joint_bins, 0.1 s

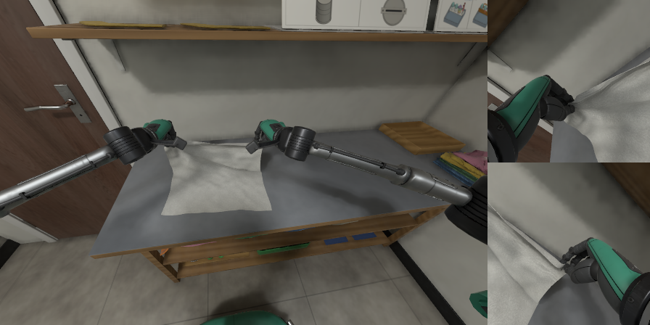R joints 69 55 -69 116 16 -58 68, 604 -152 947, 47 5 -88, 88 8 47, 0, tips 17 49 120, 29 54 125, 4 53 125, -13 49 121, -27 51 109. L joints 70 51 -69 108 19 -55 63, 638 151 948, 46 -4 -89, -88 10 -46, 0, tips 14 -41 124, 21 -53 126, 3 -50 126, -13 -47 122, -28 -49 109. Torso joints 226. Base. Head -9 34. Camera 151 -13 1282, 72 -12 -68, -15 -99 2

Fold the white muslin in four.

126 130 129 133 126 126 130 0 128 128 128 128 128 128 128 128 128 128 128 128 128 128 128 126 131 129 133 125 127 131 0 128 128 128 128 128 128 128 128 128 128 128 128 128 128 128 128 128 128 128 128 128
